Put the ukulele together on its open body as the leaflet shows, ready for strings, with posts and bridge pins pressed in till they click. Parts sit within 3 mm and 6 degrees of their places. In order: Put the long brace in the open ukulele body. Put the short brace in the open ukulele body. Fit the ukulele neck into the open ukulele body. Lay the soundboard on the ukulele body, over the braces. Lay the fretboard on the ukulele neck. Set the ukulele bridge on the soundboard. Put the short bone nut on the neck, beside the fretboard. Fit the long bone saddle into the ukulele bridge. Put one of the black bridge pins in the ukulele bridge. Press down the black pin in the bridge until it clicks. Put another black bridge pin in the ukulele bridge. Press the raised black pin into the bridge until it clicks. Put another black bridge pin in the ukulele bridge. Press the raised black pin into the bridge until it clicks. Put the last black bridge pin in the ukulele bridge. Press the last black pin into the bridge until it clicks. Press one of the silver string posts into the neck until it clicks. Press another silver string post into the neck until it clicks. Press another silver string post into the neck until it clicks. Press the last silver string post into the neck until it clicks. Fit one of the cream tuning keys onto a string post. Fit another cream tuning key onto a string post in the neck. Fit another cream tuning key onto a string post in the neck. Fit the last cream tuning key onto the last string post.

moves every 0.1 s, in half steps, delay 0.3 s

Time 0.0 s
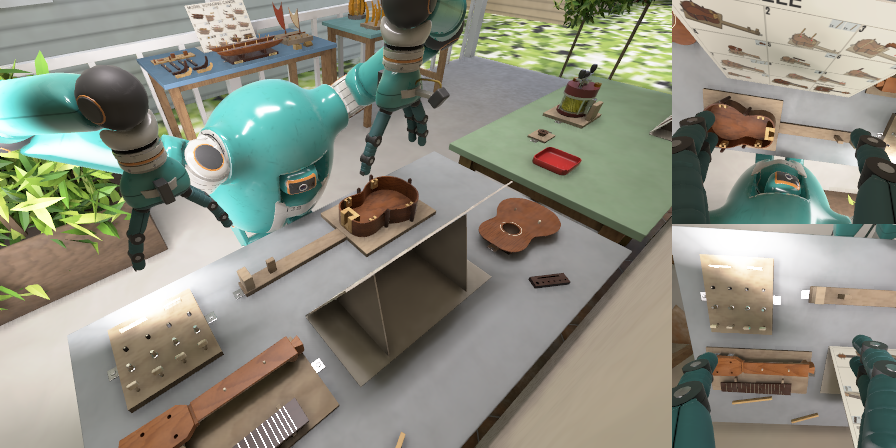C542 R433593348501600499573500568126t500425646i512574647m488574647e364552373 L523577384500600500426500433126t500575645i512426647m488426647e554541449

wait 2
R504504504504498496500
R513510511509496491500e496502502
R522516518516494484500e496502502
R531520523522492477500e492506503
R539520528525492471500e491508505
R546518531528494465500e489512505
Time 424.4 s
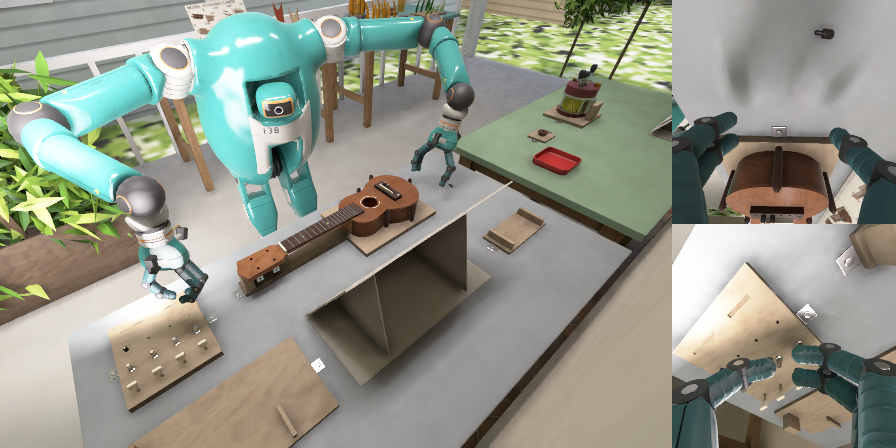C542 R412639347501597477600498496013t500485630i512515630m488514630e352568402 L568646463475595482557499418090t500554645i512447647m488447647e575566544

R441536458494494503500
R463532474
R480526486
R493516495
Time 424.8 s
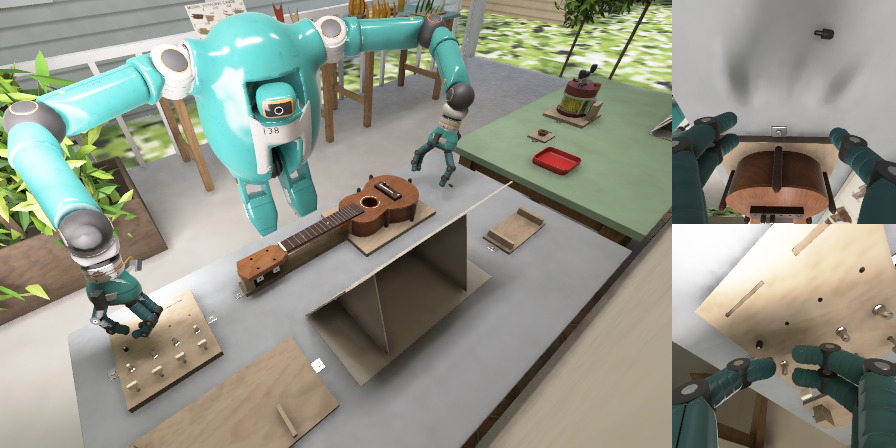C542 R392646332501596473600499502013t500485630i512515630m488514630e348570405 L568646463475595482557499418090t500554645i512447647m488447647e575566544

R498504498
hold
hold
R500510500
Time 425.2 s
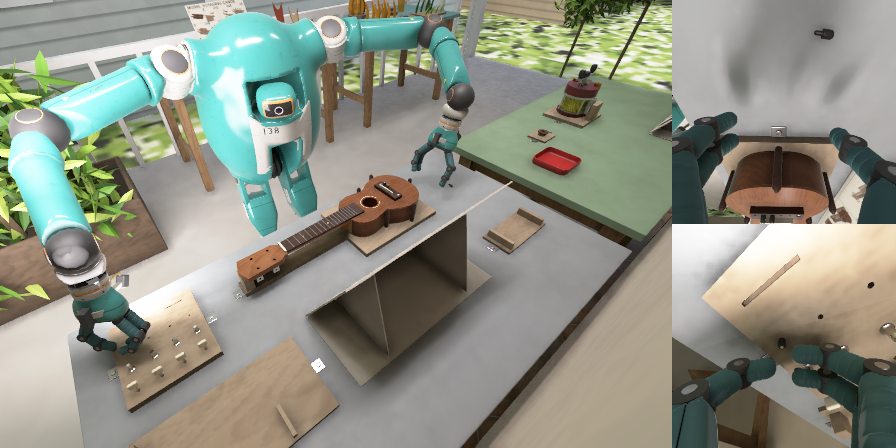C542 R387652328501596472600500504013t500485630i512515630m488514630e348573405 L568646463475595482557499418090t500554645i512447647m488447647e575566544

R500520500
R500522502
R500516500
R500508500
hold
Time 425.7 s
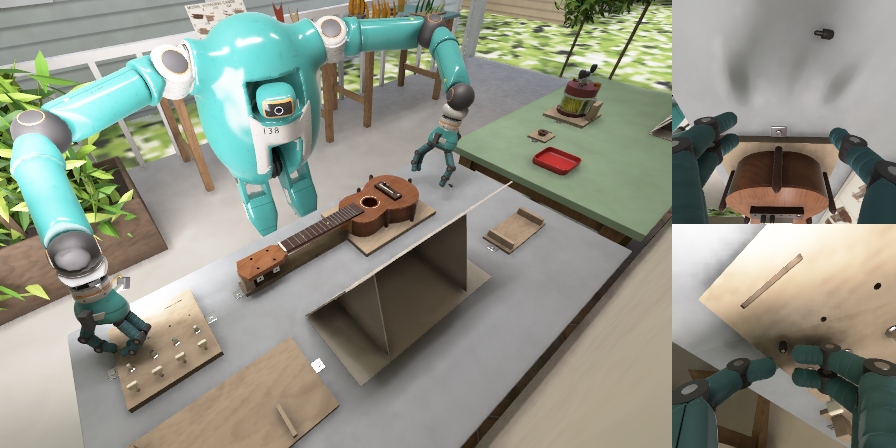C542 R387654328501596472600500504013t500485630i512515630m488514630e349574405 L568646463475595482557499418090t500554645i512447647m488447647e575566544

hold
hold
R498500500
R498498500
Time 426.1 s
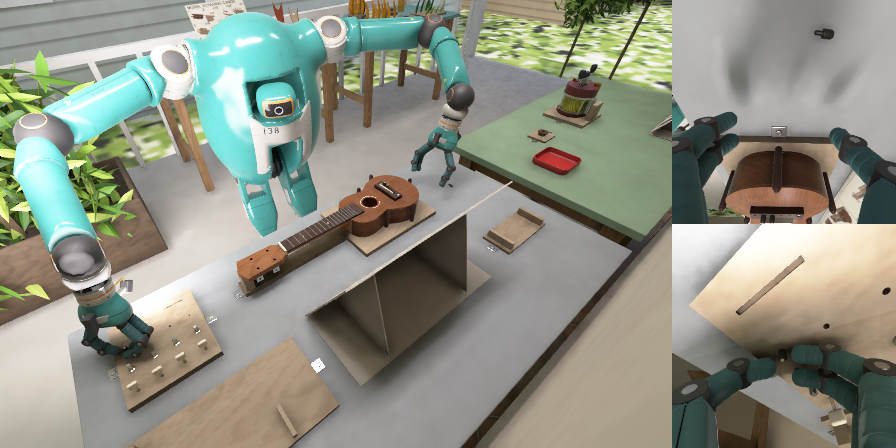C542 R387656328501596472600500504013t500485630i512515630m488514630e349575405 L568646463475595482557499418090t500554645i512447647m488447647e575566544

R498500502
R500502502
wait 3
Ri500500501
R502498498
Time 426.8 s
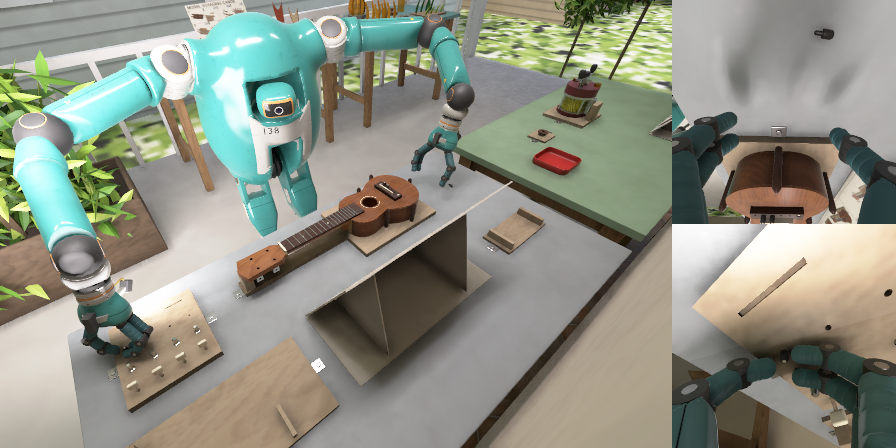C542 R387656329501596472600500503013t500485630i512514630m488514630e349575405 L568646463475595482557499418090t500554645i512447647m488447647e575566544

hold
R500502500
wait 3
R498500500
hold
hold
R500502500i500501500
hold
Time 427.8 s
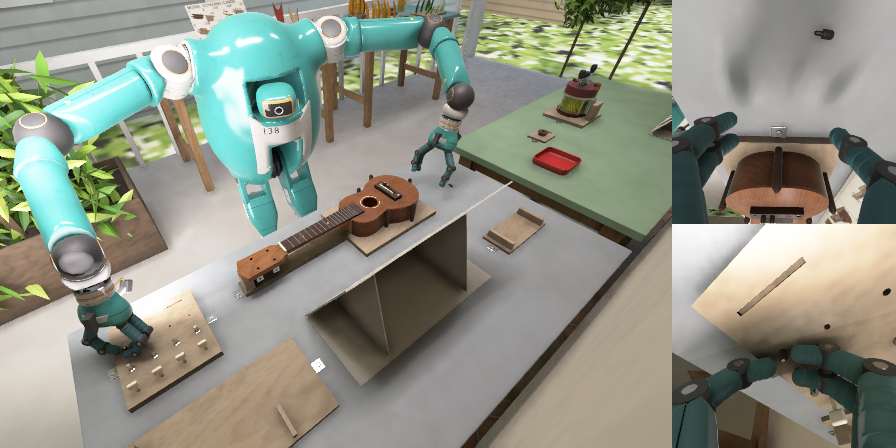C542 R387656328501596472600500503012t500485630i512514631m488514630e349575405 L568646463475595482557499418090t500554645i512447647m488447647e575566544

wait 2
Rt500505500i500496500m500495500
hold
Ri500496500m500495500
Rt500504500i500496501m500495500
Ri500496501m500495500
Rt500501500i500499501m500495500
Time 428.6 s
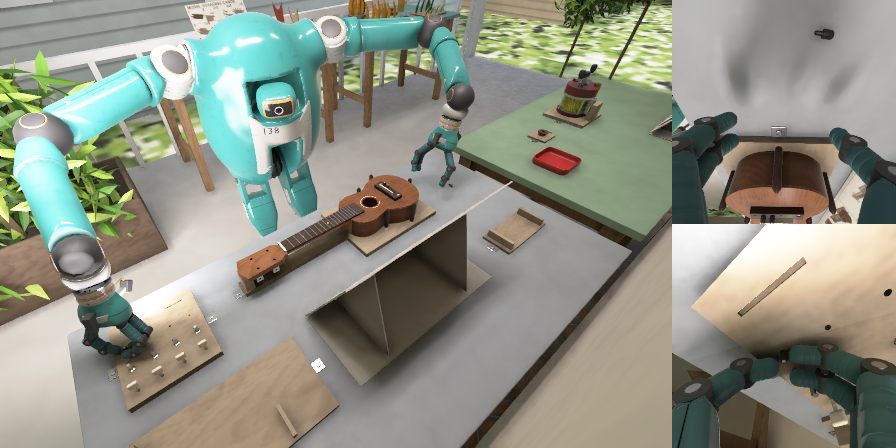C542 R387656329501596472600500504006t500488630i512512630m488511630e349575405 L568646463475595482557499418090t500554645i512447647m488447647e575566544

Rt500500498i500499499m500500499
Rt500502497i500498498m500500499
Rt500504497i500497498m500499498
hold
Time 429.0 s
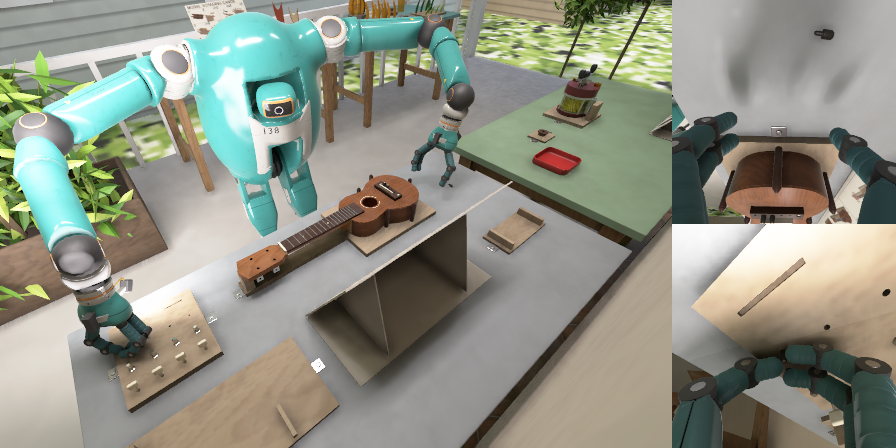C542 R387656329501596472600500504000t500490630i512510631m488506631e349575405 L568646463475595482557499418090t500554645i512447647m488447647e575566544

Ri500496498m500498499
Rt500504498i500495498
R500500500
R500496500
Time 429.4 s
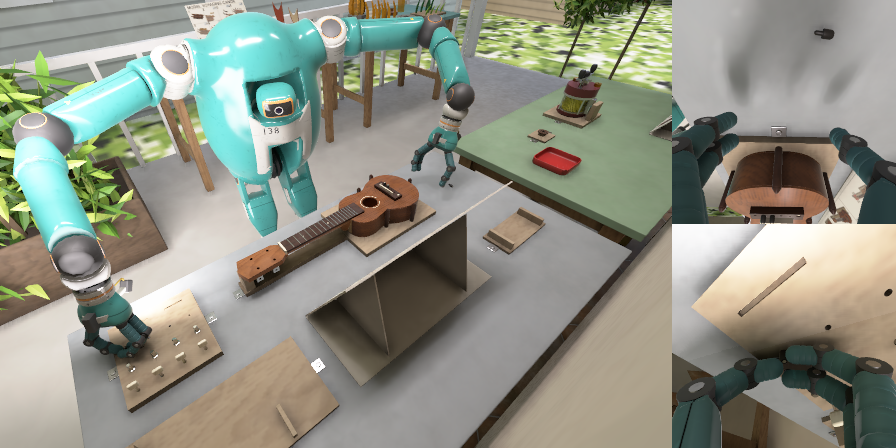C542 R387656329501596472600500504000t500491629i512510630m488505629e349575405 L568646463475595482557499418090t500554645i512447647m488447647e575566544

R500494500
hold
hold
hold
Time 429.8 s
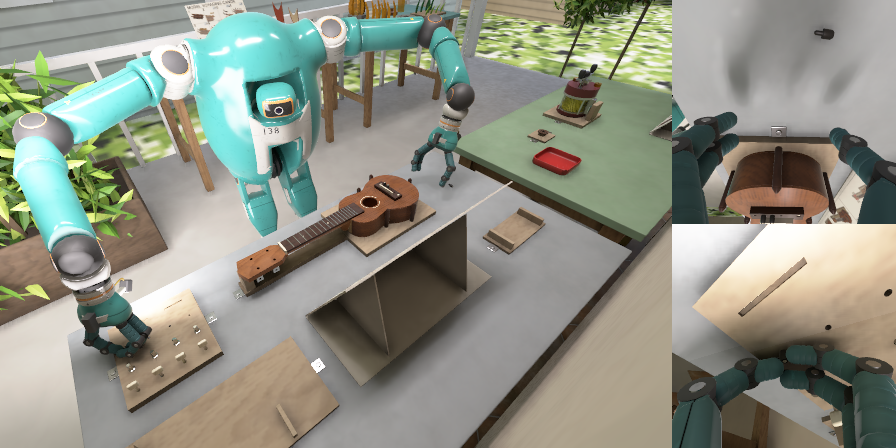C542 R386656329501596472600500504000t500491629i512510630m488504628e349575405 L568646463475595482557499418090t500554645i512447647m488447647e575566544

R502490500
R504478504
R515466510
R531460523500502498500
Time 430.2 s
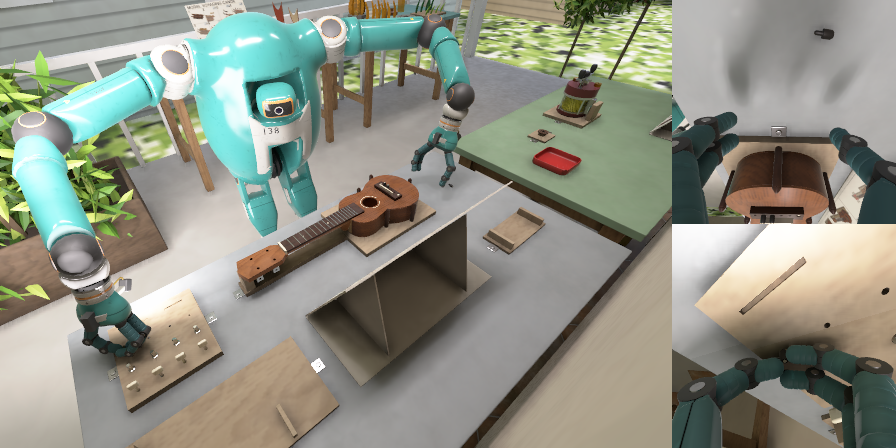C542 R386655329501596472600500503000t500491629i512510630m488504628e348574405 L568646463475595482557499418090t500554645i512447647m488447647e575566544

R555460540500506498500
R577462554500508500500e507476495
R590466562500508502500
R594472568500508500500
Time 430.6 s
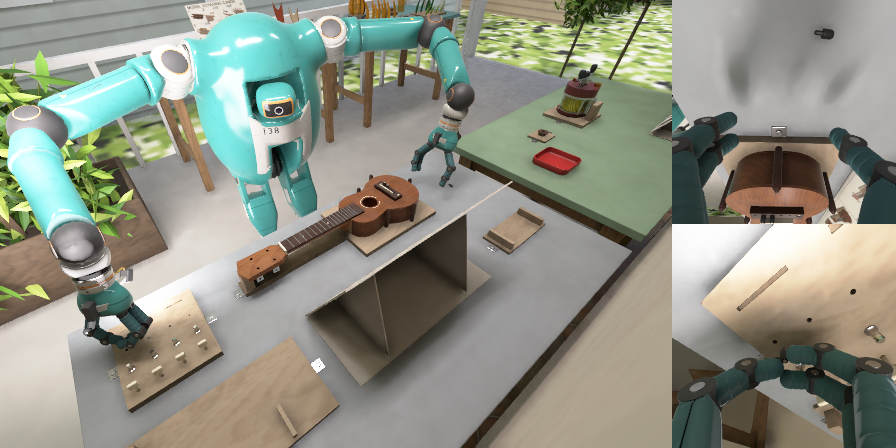C542 R390648331501596472600499503000t500491629i512510630m488504628e347571405 L568646463475595482557499418090t500554645i512447647m488447647e575566544

R595482572500508500500t500504498i500494497m500499500
R597480569500506500500
R597480569500506500500
R597482569500508500500
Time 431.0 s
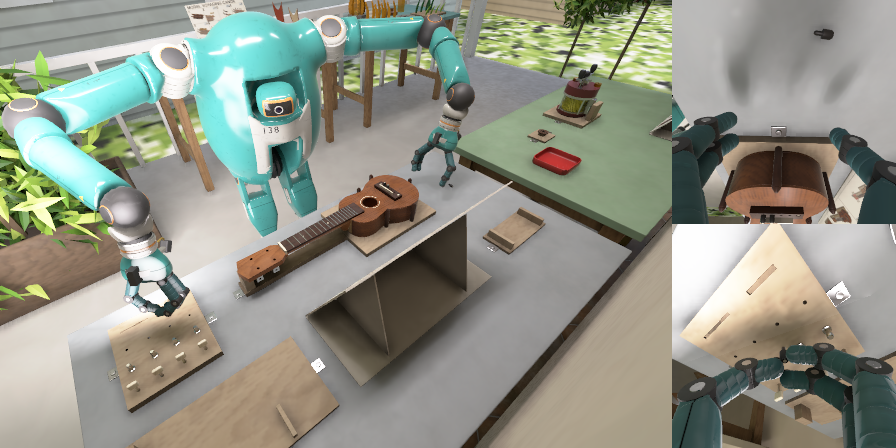C542 R409641345499596471600500497000t500491629i512510630m488504628e350568404 L568646463475595482557499418090t500554645i512447647m488447647e574566544

R597484569500508500500
R599486569500506500500
R597488569500506500500e586516474
R597488569498506500500
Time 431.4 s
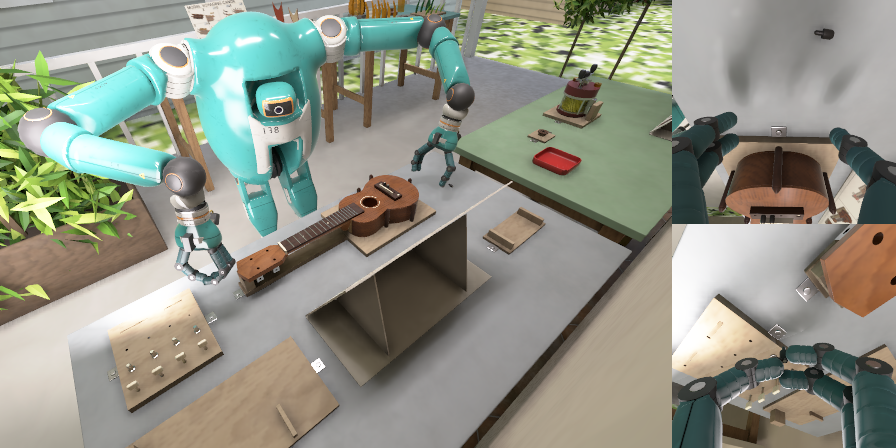C542 R430637360498595470600500491000t500491629i512510630m488503628e360572398 L568646463475595482557499418090t500554645i512447647m488447647e574566544

R597488569498506500500
R599488571500506500500
R597490571500506500500
R597492571500506500500
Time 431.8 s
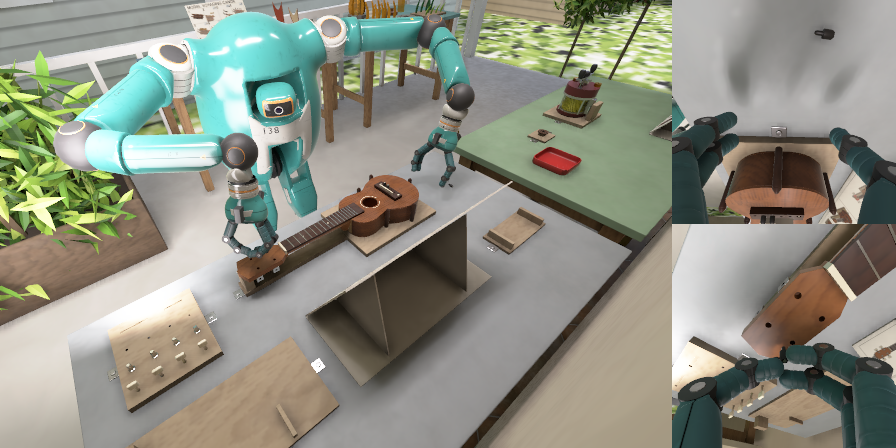C542 R451634376496595469599500487000t500491629i512510630m488503628e378576393 L568646463475595482557499418090t500554645i512447647m488447647e575566544

R597492569500506500500e612486513
R597492569498506500500e613474521
R597492569498506498500e612468529
R597496571500506498500t500504498i500493496e609474538
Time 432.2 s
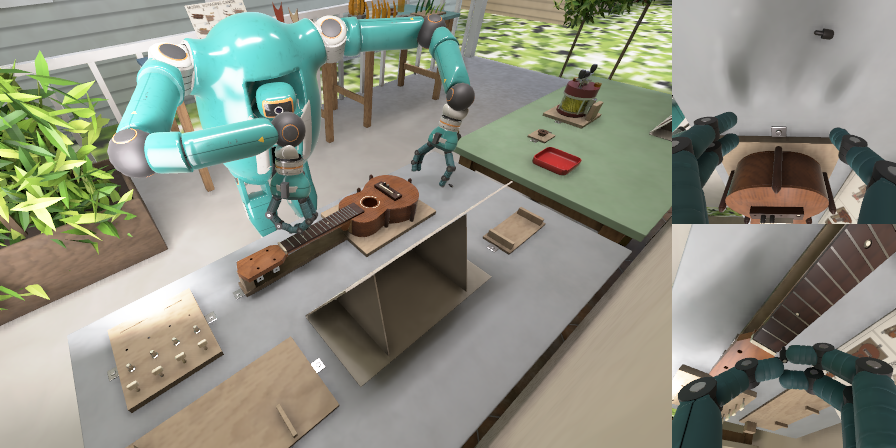C542 R473632391495595469598499482000t500491629i512510630m488503628e403580393 L568646463475595482557499418090t500554645i512447647m488447647e575566544

R599494569500506498500e608486550
R597496571500506500500e604496561
R597498571498508498500
R597502571498508498500
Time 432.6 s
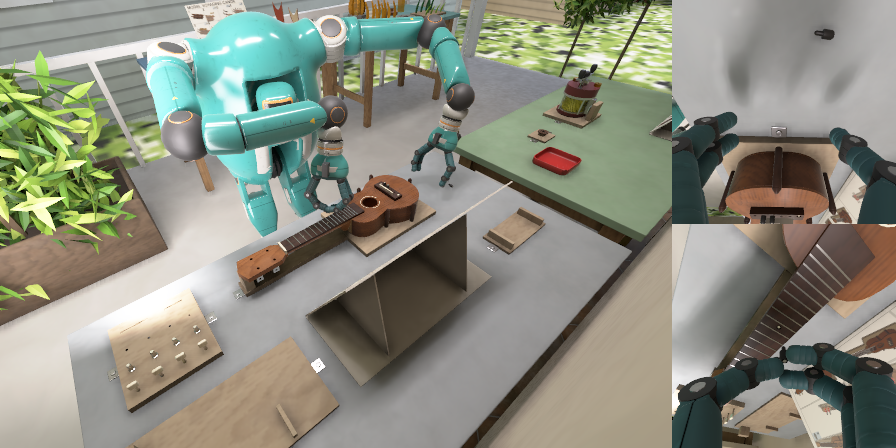C542 R494630407493595469597499477000t500491629i512510630m488503628e428573399 L568646463475595482557499418090t500554645i512447647m488447647e575566544

R594506568498506498500
R590510564498506498500
R577516556498506498500
R559522543498504498500
